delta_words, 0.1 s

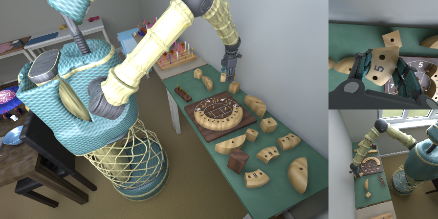R 329 675 917, 0 100 0, 11 0 -99, 60. Base. Camera 803, -11 71 70, 99 15 0

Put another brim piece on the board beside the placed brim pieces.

R up 5 near 32 ccw 19 close 9 B500500500
